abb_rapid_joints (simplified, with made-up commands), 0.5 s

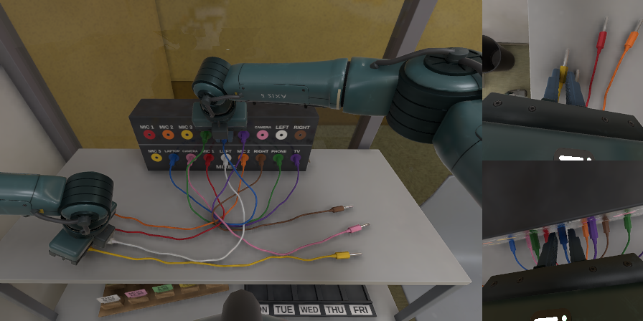R joints 99 2 -103 70 -105 72 -107, 594 44 940, 48 -1 -88, 0 -100 1, 19. L joints 99 57 -125 127 -117 91 -28, 360 326 829, 10 47 -88, 98 -21 0, 12. Torso joints 346. Base. Head 0 41. Camera 114 0 1282, 75 0 -66, 0 -100 0
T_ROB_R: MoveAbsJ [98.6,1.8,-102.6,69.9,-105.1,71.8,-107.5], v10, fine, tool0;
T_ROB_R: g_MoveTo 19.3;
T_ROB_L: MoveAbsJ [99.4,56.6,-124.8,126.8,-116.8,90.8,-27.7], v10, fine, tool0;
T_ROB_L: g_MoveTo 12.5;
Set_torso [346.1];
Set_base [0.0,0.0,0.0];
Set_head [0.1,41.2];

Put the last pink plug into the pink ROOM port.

T_ROB_R: MoveAbsJ [99.9,2.6,-102.1,72.3,-104.7,73.1,-106.2], v30, fine, tool0;
T_ROB_R: g_MoveTo 22.5;
T_ROB_L: MoveAbsJ [100.8,56.6,-124.3,127.4,-116.7,90.9,-30.8], v30, fine, tool0;
T_ROB_L: g_MoveTo 0.0;
Set_base [0.1,0.0,0.0];
